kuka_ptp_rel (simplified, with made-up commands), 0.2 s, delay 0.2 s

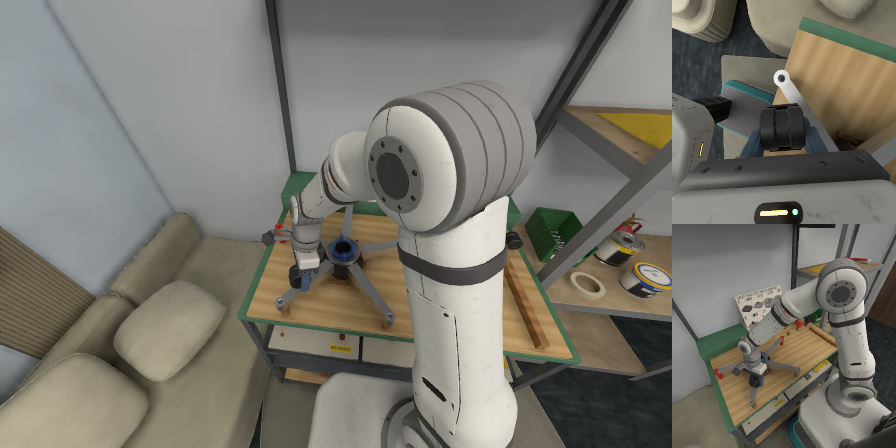R joints -39 19 120 16 47 -87, 358 301 167, -18 11 -98, 90 43 -12, 45. Torso joints 497. Base. Camera 5 161 737, 71 10 -70, 14 -99 0

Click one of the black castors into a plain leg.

PTP_REL {A1 -2.25, A2 1.45, A3 -0.53, A4 2.28, A5 -0.99, A6 -8.14}
GRIP(35.7)
